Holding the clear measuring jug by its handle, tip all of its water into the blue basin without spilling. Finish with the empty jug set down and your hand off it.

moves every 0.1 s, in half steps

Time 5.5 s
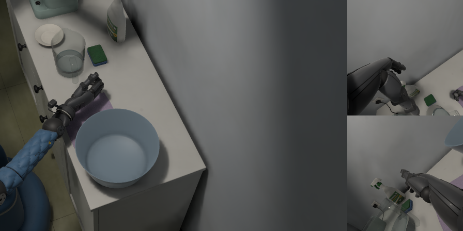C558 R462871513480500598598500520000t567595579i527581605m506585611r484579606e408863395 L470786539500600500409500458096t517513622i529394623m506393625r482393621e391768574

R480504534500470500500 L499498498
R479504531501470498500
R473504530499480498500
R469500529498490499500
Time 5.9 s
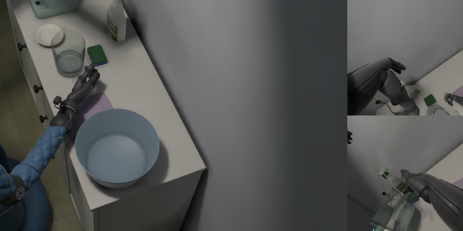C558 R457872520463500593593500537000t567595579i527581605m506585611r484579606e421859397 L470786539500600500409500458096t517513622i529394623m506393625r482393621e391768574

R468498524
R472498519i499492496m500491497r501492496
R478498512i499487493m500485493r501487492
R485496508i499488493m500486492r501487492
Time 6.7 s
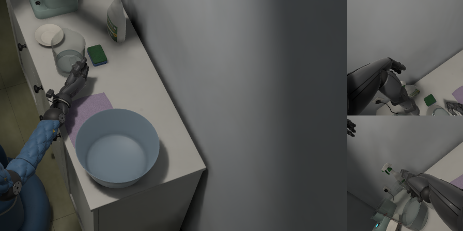C558 R450872525462500593593500538000t567595579i526560589m506561594r486557589e418860401 L470786539500600500409500458096t517513622i529394623m506393625r482393621e391768574

R496498505i500494490m500493489r500494489
R498496506i500494490m500493489r500500501
R498496506i500494490m500493488r500502503
R498498506i500494489m500493488
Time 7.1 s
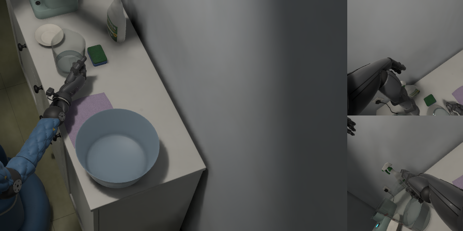C558 R450872527462500593593500538000t567595579i525553577m506552580r486555587e418860403 L470786539500600500409500458096t517513622i529394623m506393625r482393621e391768574

R496498505i500500501m500496492r500500499
Rt499500500i500500499m500501500
R498498501t499500500i500500499m500500499
Rt499500500i500500498r500498498
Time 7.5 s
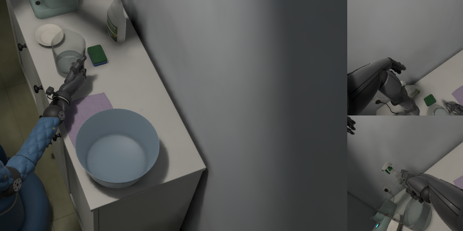C558 R450872527462500593593500538000t566595579i525552575m506551576r486555585e418860404 L470786539500600500409500458096t517513622i529394623m506393625r482393621e391768574

Rt501500500i500500499m500500499r500499498
Ri500500498m500500498r500498497
R500496500i500500499m500500499
Ri500500499m500500498
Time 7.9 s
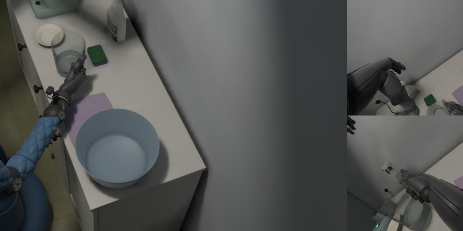C558 R450872528462500593593500538000t568595579i525551573m506550574r486553583e418860404 L470786539500600500409500458096t517513622i529394623m506393625r482393621e391768574

Rt499500500i500500499r500499498
R499492498504500501500r500499498
R498482499507500504500r500499498
R501468502513500506500i500500498m500500497r500499498
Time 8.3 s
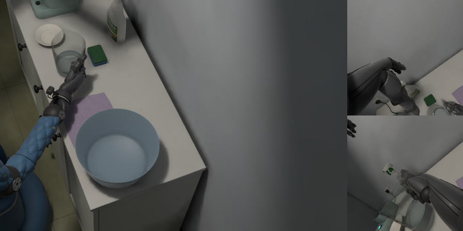C558 R450870528462496593593500538000t567595579i525551572m506551573r486551580e417860405 L470786539500600500409500458096t517513622i529394623m506393625r482393621e391768574

R505458505519500507500t495502499m500500498e489504516
R508450508520500510500t494503499i500500499m500500499r500500499e492502523
R511448513520500510500t493503499m500500499r500500499e496498528
R515446519522500510500t495502499r500499498e502494536
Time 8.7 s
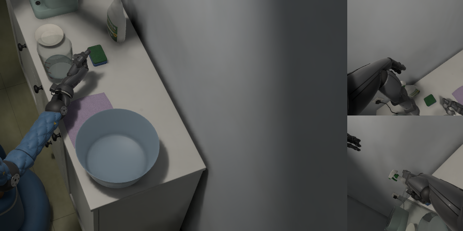C558 R453860531463480591593501538000t561598578i525550573m506551571r486551577e415861409 L470786539500600500409500458096t517513622i529394623m506393625r482393621e391768574

R517450521520498510500t496502499i500500498e505492541
R521456522514500508500i500500498m500500498r500499498e510490538
R521460522510500507500i500500498r500499497e514490533
R514470516t499500500i500500498m500500498e514492523
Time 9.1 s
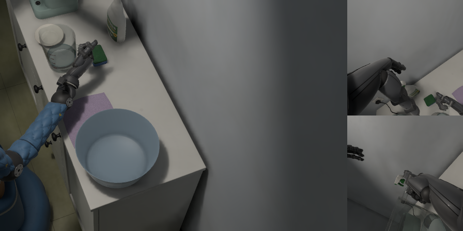C558 R457851536464469588592502539000t558599577i525549572m506551569r486550574e417859417 L470786539500600500409500458096t517513622i529394623m506393625r482393621e391769574

R508480508t499500500i500501496m500500497r500499497e511494513
R503488503499502502500m500500497r500499497e507496506
Ri500501496m500500497e503498503
Ri500500496m500500497r500499497
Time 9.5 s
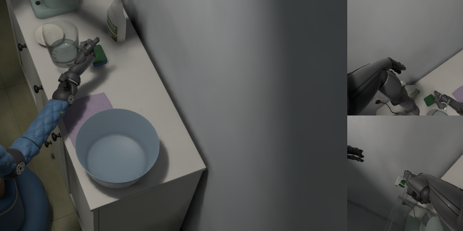C558 R458849537465469588593502538000t557599577i525548570m506550566r486549571e418858418 L470786539500600500409500458096t517513622i529394623m506393625r482393621e391768574

Rr500500497
Ri500500497m500500497r500500497
Rt502500500i500500497r500500497
R499492496t505498501i500500497m500501497r500500497
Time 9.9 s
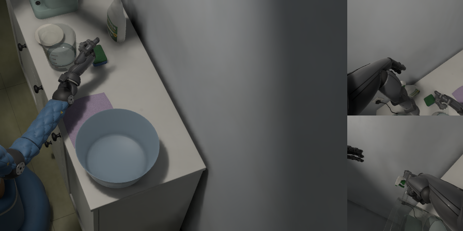C558 R458849537465469588593502538000t558599577i525547568m506549564r486549567e418858418 L470786539500600500409500458096t517513622i529394623m506393625r482393621e391768574

R502486494t507497501i500500497
R507476490498502501500i500500497m500501497r500500497
R514462481498504501500i500500497
R522452467496506501500t502499501i500500496m500501497r500500498
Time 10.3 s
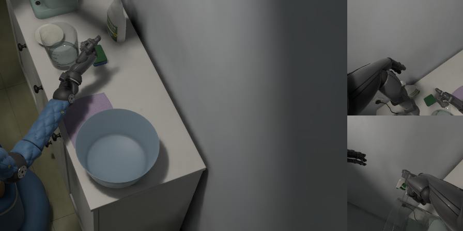C558 R461844534466470589593502536000t564596578i525545566m506548563r486549564e420858415 L470786539500600500409500458096t517513622i529394623m506393625r482393621e391769574

R531446455494508498500t503499501m500501497r500500498
R541442443493510496500t503499501r500500498
R548444433493510496500i500501496m500501497r500500498
R552450427493510494500m500501497r500500498
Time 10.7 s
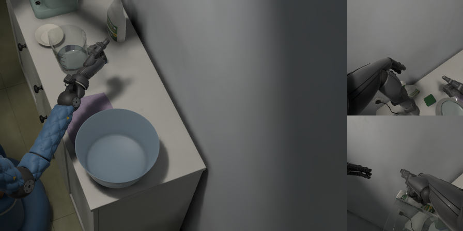C558 R469834523472476593596501529000t568595579i525544565m506548562r486548563e428856402 L470786539500600500409500458096t517513622i529394623m506393625r482393621e391769574

R553456424493508494500r500500498
R553462422494508492500i500500496m500501497r500500497
R553464422494508490500
R553468422496506491500m500501497
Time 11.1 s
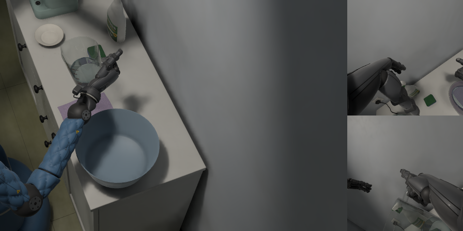C558 R483826504477483596597494523000t568594579i525543564m506547561r486547561e436850387 L470786539500600500409500458096t517513622i529394623m506393625r482393621e391769574

R554470420496506491500m500501497r500500497
R556474418494508490500i500501496
R556476420494508490500m500501497
R556480420494506490500r500501497
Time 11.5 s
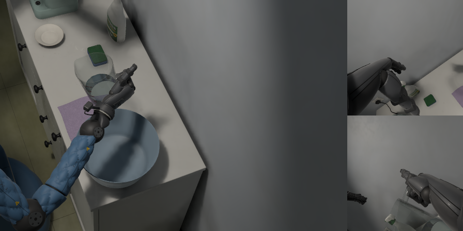C558 R496821486481488597598487518000t568595579i525543563m506547560r486546559e441842372 L470786539500600500409500458096t517513622i529394623m506393625r482393621e391769574

R554482420494506490500i500501496m500501497
R556484418495508488500r500501497
R556488418493508488500e502470463
R554488418493506488500i500501496m500501497r500501497e503472468
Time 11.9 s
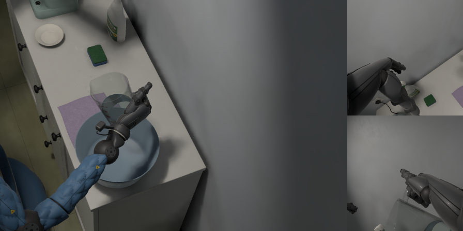C558 R509819468485494599597478513000t568595579i525542562m506547560r486546558e442834361 L470786539500600500409500458096t517513622i529394623m506393625r482393621e391768574

R554490420491506487500e506468471
R556492420491508487500r500501497e507468475
R556494420491508487500m500501497r500501497e508472479
R553498422490508485500i500501496e510476486
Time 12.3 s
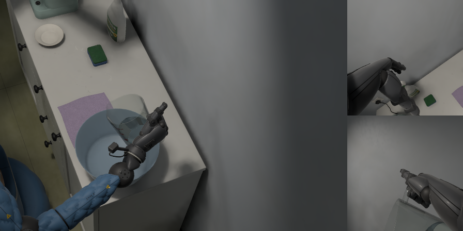C558 R522819450490502599594468510000t568595579i525542561m506546560r486545557e442828355 L470786539500600500409500458096t517513622i529394623m506393625r482393621e391768574

R552500425490508485500r500501497e512478493
R548500433489506487500m500501496e513480497
R539504443489506487500e514486502
R532504453491506489500r500501497e513490506
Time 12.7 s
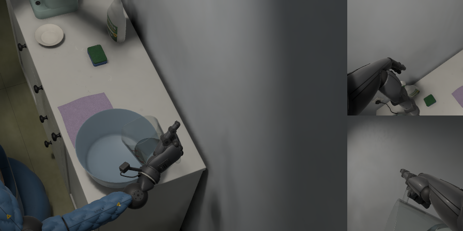C558 R533821435496510599591459508000t568595579i525541560m506546559r486545556e444824354 L470786539500600500409500458096t517513622i529394623m506393625r482393621e391768574

R525504463492504492500e512492508
R516500473493504494500e511494505
R509500484497502497500r500501497e509496505
R504496493499502498500e507498506
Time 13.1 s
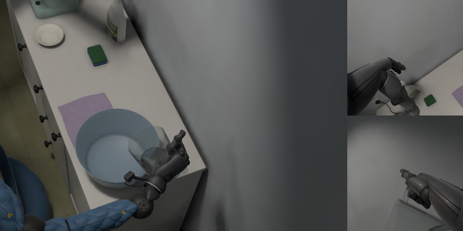C558 R537822430498513599589455507000t568595579i525541560m506546559r486544554e445823355 L470786539500600500409500458096t517513622i529394623m506393625r482393621e391769574

R498496499e505500505
Re503498503
R496494501498500501500r500501497
hold
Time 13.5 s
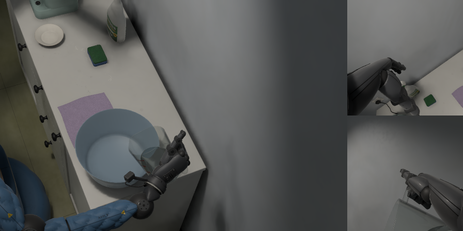C558 R537822430499513599589455507000t568595579i525541560m506546559r486544553e445823355 L470786539500600500409500458096t517513622i529394623m506393625r482393621e391768574

hold
R496496501
hold
R493496502
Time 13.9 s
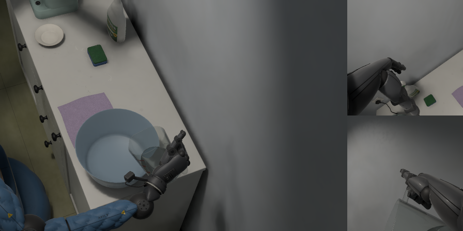C558 R537822430499514599589455507000t568595579i525541560m506546559r486543553e445823355 L470786539500600500409500458096t517513622i529394623m506393625r482393621e391768574

hold
R495494503498500499500
Rr500501497
hold
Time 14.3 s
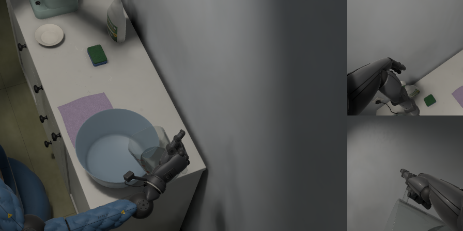C558 R537822430499514599589454507000t568595579i525541560m506546559r486543552e445823355 L470786539500600500409500458096t517513622i529394623m506393625r482393621e391768574

R496494501
R493492502497500497500
R492492506494500492500m500502496
R490492512490500485500
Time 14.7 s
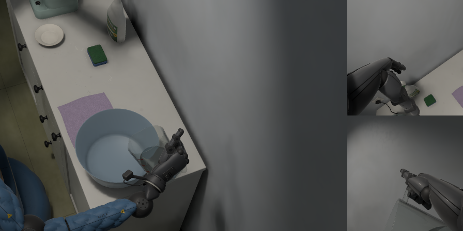C558 R536822431499517599587451509000t568595579i525541560m506545559r486543552e445823355 L470786539500600500409500458096t517513622i529394623m506393625r482393621e391768574

R488490520487500480500
R486492521488500478500
R484496518489498480500
R484500514488498484500
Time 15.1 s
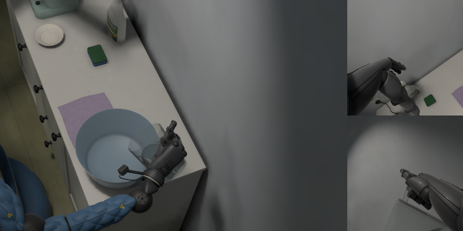C558 R534822435502524597578439514000t568595579i525541560m506545558r486543552e445825356 L470786539500600500409500458096t517513622i529394623m506393625r482393621e391768574

R485500510489500487500
R483500508491500487500
R483500508491500487500
R483500508491500489500r500501497
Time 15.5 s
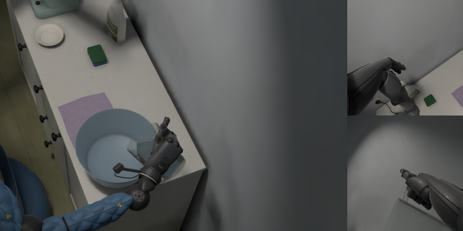C558 R532824437505530595571432518000t568595579i525541560m506545558r486543551e444825355 L470786539500600500409500458096t517513622i529394623m506393625r482393621e391768574

R483502510491500489500
R483504510491500487500
R483504508491500487500
R483502510491500489500r500502498
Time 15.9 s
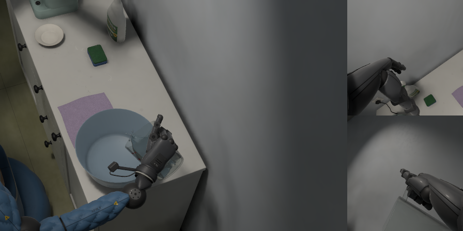C558 R529826438508535593565427522000t569595579i525541559m506545558r486542550e443827354 L470786539500600500409500458096t517513622i529394623m506393625r482393621e391768574

R483504510489500487500
R481504509491500487500r500502498
R483504510491500487500
R483504510491498489500r500502498
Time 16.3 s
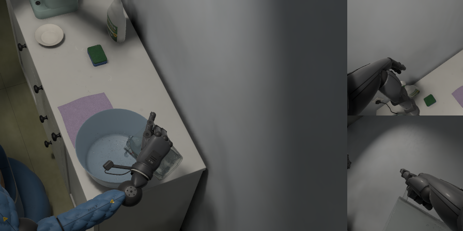C558 R526828440512540591558423526000t569594579i525542559m506545558r486542549e441828354 L470786539500600500409500458096t517513622i529394623m506393625r482393621e391768574

R483504510491500487500
R481506509491500487500r500502498
R481506509491500489500
R481504509489500487500r500502498
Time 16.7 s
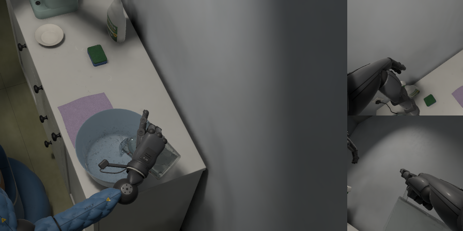C558 R523830442515544589551420531000t569594579i525542559m506545558r486542549e439829353 L470786539500600500409500458096t517513622i529394623m506393625r482393621e391768574

R480504511491500487500
R480506511491500489500m500502497
R482506512491500489500r500502498
R483504510491500487500
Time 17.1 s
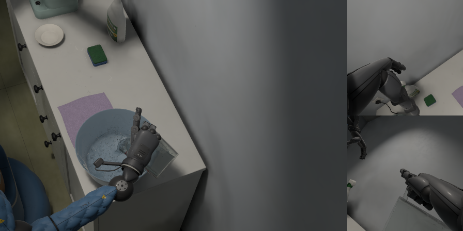C558 R519833444520548586544417536000t569594579i525542559m506545557r486542549e438830353 L470786539500600500409500458096t517513622i529394623m506393625r482393621e391768574

R480504511491498487500
R478504512489498487500
R476504512488500484500
R473506515486500482500
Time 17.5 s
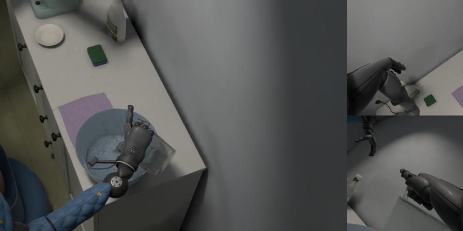C558 R515835447525552582534416542000t569594579i525542559m506545557r486542549e436830352 L470786539500600500409500458096t517513622i529394623m506393625r482393621e391768574

R470508517487500480500
R468504518486500477500
R467500520484500477500
R470498518484500477500
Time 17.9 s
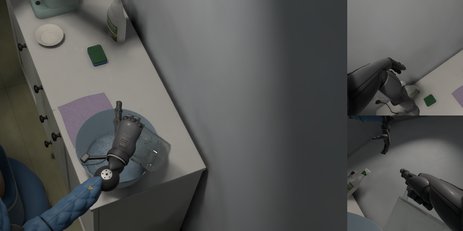C558 R509836451534555576520417551000t569594579i525542559m506545557r486542549e434831350 L470786539500600500409500458096t517513622i529394623m506393625r482393621e391768574

R470496517488500478500
R478494512490500485500
R485494508493500490500
hold
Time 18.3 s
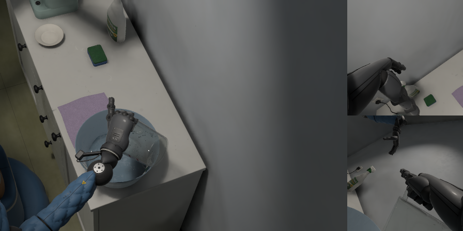C558 R506836453540556573511418557000t569594579i525542559m506545557r486542549e434829349 L470786539500600500409500458096t517513622i529394623m506393625r482393621e391768574

hold
hold
hold
hold
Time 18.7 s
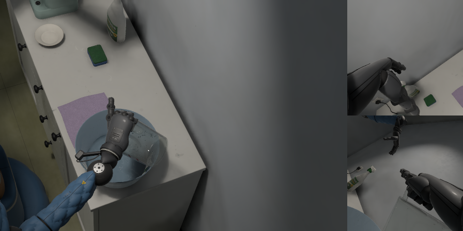C558 R506836453540556573511418557000t569594579i525542559m506545557r486542549e434829349 L470786539500600500409500458096t517513622i529394623m506393625r482393621e391768574

R498496499
hold
hold
hold
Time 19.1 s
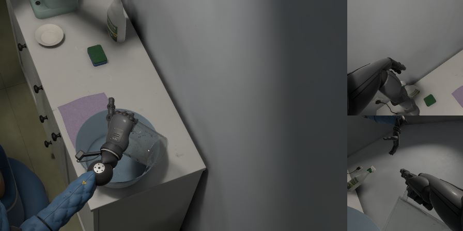C558 R506836453540556573511418557000t569594579i525542559m506545557r486542549e434829349 L470786539500600500409500458096t517513622i529394623m506393625r482393621e391768574

hold
hold
hold
hold
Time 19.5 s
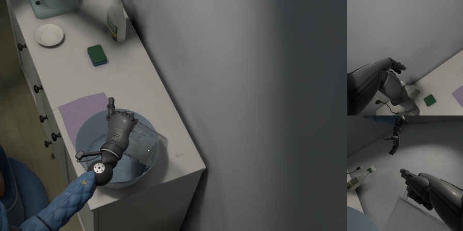C558 R506836453540556573511418557000t569594579i525542559m506545557r486542549e434829349 L470786539500600500409500458096t517513622i529394623m506393625r482393621e391768574

hold
hold
hold
hold
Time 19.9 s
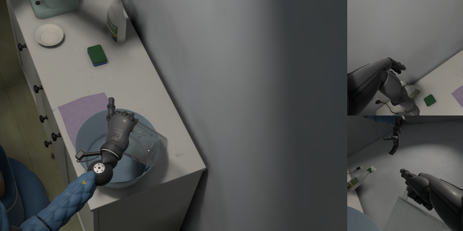C558 R506836453540556573511418557000t569594579i525542559m506545557r486542549e434829349 L470786539500600500409500458096t517513622i529394623m506393625r482393621e391768574

hold
hold
hold
hold
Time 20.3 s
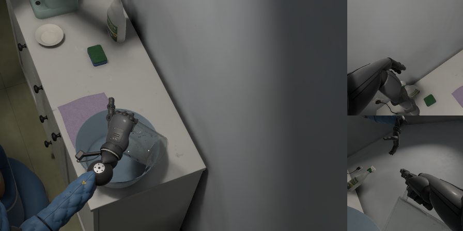C558 R506836453540556573511418557000t569594579i525542559m506545557r486542549e434829349 L470786539500600500409500458096t517513622i529394623m506393625r482393621e391768574

hold
hold
hold
hold
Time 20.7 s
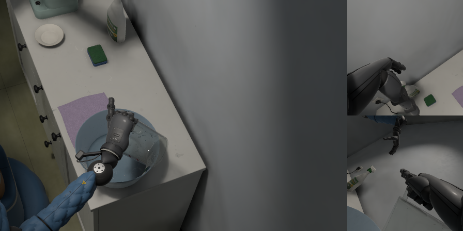C558 R506836453540556573511418557000t569594579i525542559m506545557r486542549e434829349 L470786539500600500409500458096t517513622i529394623m506393625r482393621e391768574

hold
hold
hold
hold
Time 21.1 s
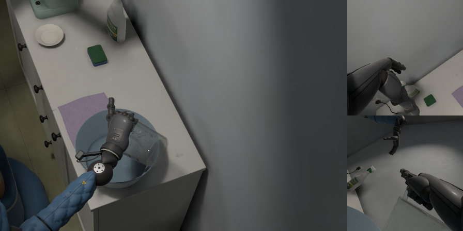C558 R506836453540556573511418557000t569594579i525542559m506545557r486542549e434829349 L470786539500600500409500458096t517513622i529394623m506393625r482393621e391768574

hold
hold
hold
hold
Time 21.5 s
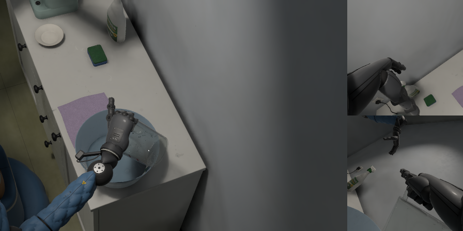C558 R506836453540556573511418557000t569594579i525542559m506545557r486542549e434829349 L470786539500600500409500458096t517513622i529394623m506393625r482393621e391768574

hold
hold
hold
hold
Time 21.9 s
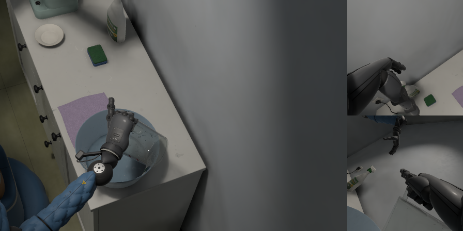C558 R506836453540556573511418557000t569594579i525542559m506545557r486542549e434829349 L470786539500600500409500458096t517513622i529394623m506393625r482393621e391768574

hold
hold
hold
hold
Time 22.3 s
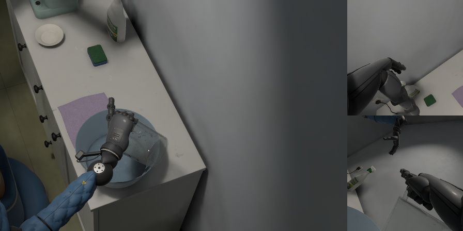C558 R506836453540556573511418557000t569594579i525542559m506545557r486542549e434829349 L470786539500600500409500458096t517513622i529394623m506393625r482393621e391768574

hold
hold
hold
hold
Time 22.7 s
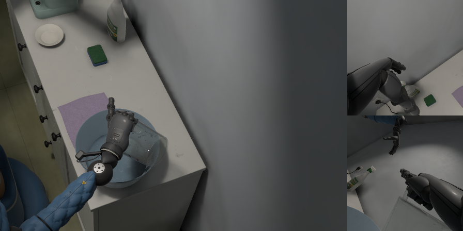C558 R506836453540556573511418557000t569594579i525542559m506545557r486542549e434829349 L470786539500600500409500458096t517513622i529394623m506393625r482393621e391768574

hold
hold
hold
hold
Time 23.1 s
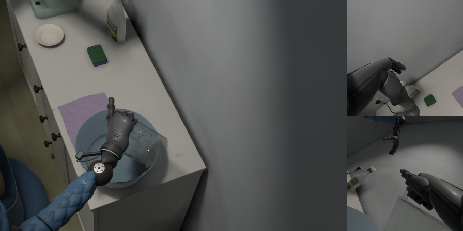C558 R506836453540556573511418557000t569594579i525542559m506545557r486542549e434829349 L470786539500600500409500458096t517513622i529394623m506393625r482393621e391768574

hold
hold
hold
hold
